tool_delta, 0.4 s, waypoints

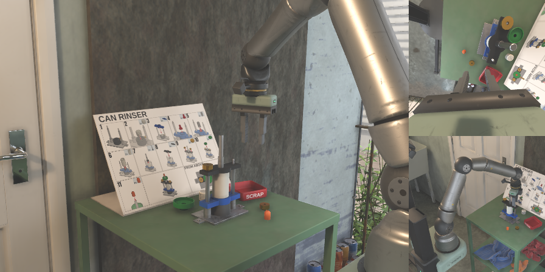R 133 239 1112, 0 100 0, -88 0 48, 37. Camera 450, 0 20 98, 100 -1 0

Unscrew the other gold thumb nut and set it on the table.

R537530418501500566500
